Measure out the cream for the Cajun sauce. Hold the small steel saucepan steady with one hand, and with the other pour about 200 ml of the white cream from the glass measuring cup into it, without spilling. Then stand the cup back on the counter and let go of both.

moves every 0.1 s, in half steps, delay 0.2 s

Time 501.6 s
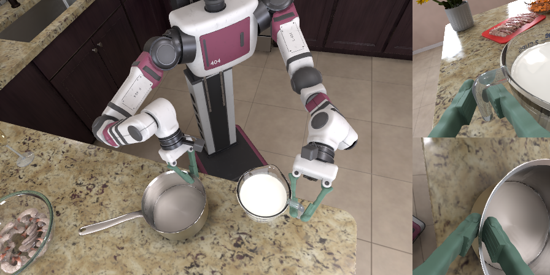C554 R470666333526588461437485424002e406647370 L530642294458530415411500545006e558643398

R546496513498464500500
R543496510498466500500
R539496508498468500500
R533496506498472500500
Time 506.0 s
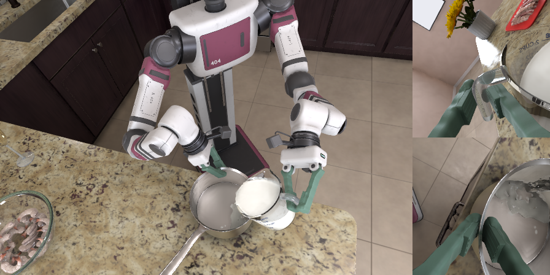C554 R490666336543588481487485402002e425657364 L529633295475521406429562533005e554648400

L492488509497500493500
L494490509497500493500
L497490507
hold
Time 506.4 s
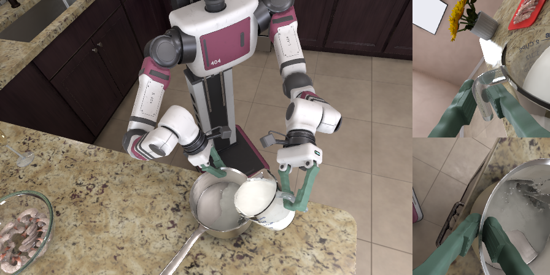C554 R490666336543588481487485402002e425657364 L527632295476519405434569530005e552649400

hold
hold
hold
hold
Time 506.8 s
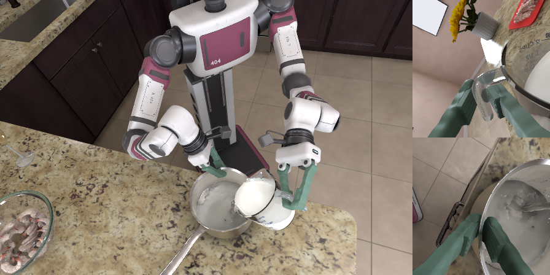C554 R490666336543588481487485402002e425657364 L527631296477519405435570530005e552650400

hold
hold
hold
hold
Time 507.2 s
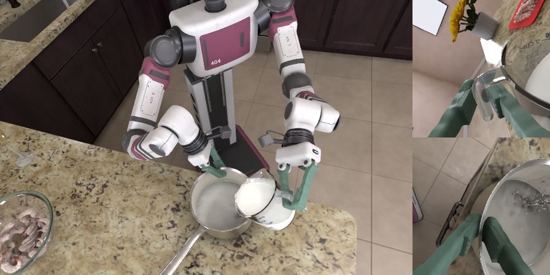C554 R490666336543588481486485402002e425657364 L527631296477519405435570530005e552650400

hold
hold
hold
hold
